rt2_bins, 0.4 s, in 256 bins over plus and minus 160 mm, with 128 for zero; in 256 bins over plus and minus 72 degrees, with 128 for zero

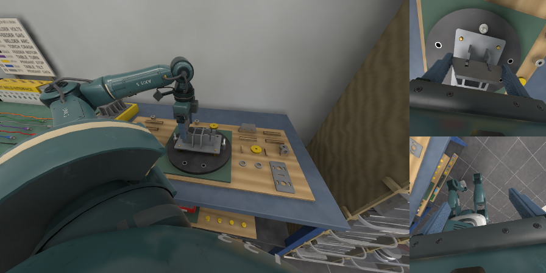R 303 -180 344, 0 0 -100, 0 -100 0, 110. L 313 435 124, -1 1 -100, 77 64 0, 89. Base. Head 49 40. Camera 85 64 439, 50 58 -64, 76 -65 0

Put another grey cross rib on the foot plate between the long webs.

0 128 128 128 128 128 128 0 128 128 122 128 128 128 71 128 128 128 128 128
